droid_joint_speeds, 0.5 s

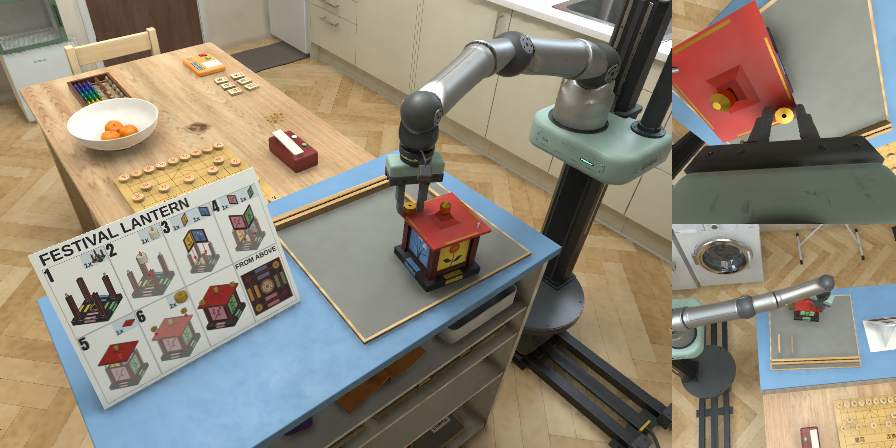R joints 7 69 47 35 -43 86 -45, 755 74 157, 0 1 -100, 89 -46 0, 34. Torso joints 575. Base. Camera 1401 706 858, -44 -62 -65, -82 58 1

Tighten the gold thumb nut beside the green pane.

[0.02, 0.03, 0.13, -0.01, -0.12, 0.04, -1.88, 1.00, 0.000, 0.000, 0.000, 0.000]
